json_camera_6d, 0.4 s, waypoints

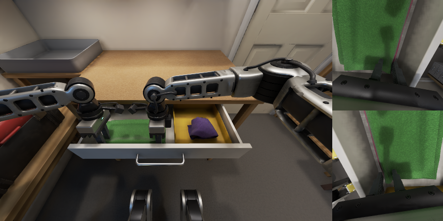R -27 113 429, 1 82 58, -1 -58 82, 25. L -237 113 430, 0 82 58, 1 58 -82, 25. Base. Head 0 47. Camera 425, 0 -68 -73
{"right": {"position": [-0.027, 0.113, 0.429], "rotation": [-1.000, 0.013, -0.005, -0.011, -0.576, 0.818], "gripper": 0.025}, "left": {"position": [-0.237, 0.113, 0.430], "rotation": [1.000, -0.002, 0.007, 0.007, 0.576, -0.817], "gripper": 0.025}, "base": [0.000, 0.000, 0.000], "head": [0.000, 0.820]}

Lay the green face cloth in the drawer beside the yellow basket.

{"right": {"position": [-0.028, 0.090, 0.416], "rotation": [-1.000, 0.013, -0.005, -0.011, -0.575, 0.818], "gripper": 0.025}, "left": {"position": [-0.237, 0.091, 0.417], "rotation": [1.000, -0.002, 0.008, 0.008, 0.587, -0.809], "gripper": 0.025}, "base": [0.000, 0.000, 0.000], "head": [0.001, 0.820]}
